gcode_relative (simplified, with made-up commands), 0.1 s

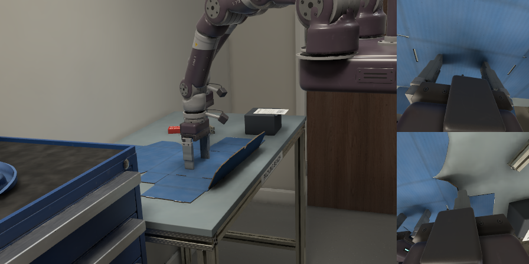R 572 -180 839, 1 -1 -100, 2 -100 1, 0. L 492 15 795, 1 0 -100, 2 -100 0, 94. Base. Camera -206 1253 1266, 47 -84 -26, -88 -47 -6

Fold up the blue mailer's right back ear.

T1 G91 G1 X-0.5 Y9.7 Z4.0 A0.0 B0.0 C0.0 S0.4
T2 G91 G1 X0.0 Y0.0 Z0.0 A0.0 B0.0 C0.0 S94.0
